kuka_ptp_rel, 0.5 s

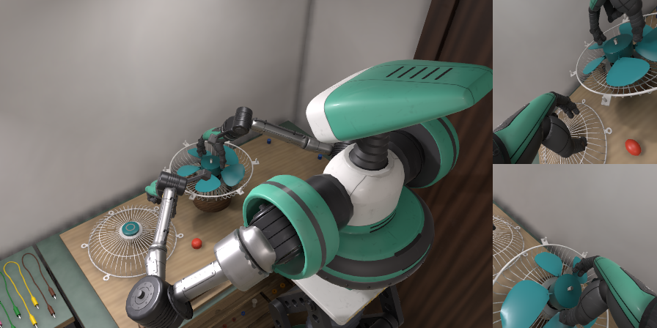R joints 42 13 -46 91 17 -80 40, 543 -5 198, -1 4 -100, 99 13 0, 76, tips 15 1 124, 24 92 125, 6 92 125, -10 41 61, -22 40 55. L joints 27 52 -40 113 37 -64 34, 478 204 164, 0 0 -100, -98 20 0, 44, tips 15 -17 125, 24 -76 126, 6 -76 125, -10 -41 66, -21 -40 59. Torso joints 399. Base. Camera -349 637 1159, 56 -49 -67, -64 -77 4

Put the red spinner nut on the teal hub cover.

R: PTP_REL {A1 -2.65, A2 14.79, A3 9.17, A4 9.05, A5 18.34, A6 2.37, A7 -19.79}
R: GRIP(76.9)
R: SET_ring({ring_x 0.1, ring_y 0.6, ring_z 2.5})
R: SET_little({little_x 0.4, little_y -0.1, little_z 2.8})
L: PTP_REL {A1 -7.06, A2 -6.98, A3 -2.90, A4 2.74, A5 -20.81, A6 -9.70, A7 22.48}
L: GRIP(44.4)
